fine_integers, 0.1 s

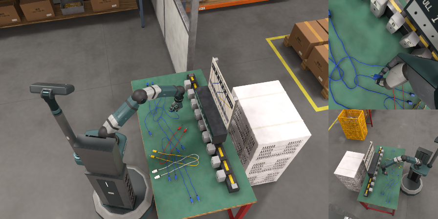R 452 -385 127, -28 62 -73, 25 -69 -68, 2, tips 18 33 124, 17 57 126, 7 45 63. Base. Camera -848 -568 1874, 59 11 -80, 16 -99 -2
45165,-38484,12723,-23604,-4380,2283,245,1753,3329,12442,1743,5651,12640,654,4497,6259,0,0,0

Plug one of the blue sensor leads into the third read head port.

45099,-39207,12471,-24689,-905,592,0,2058,5578,11543,2044,3296,11538,655,4496,6270,13,0,-1
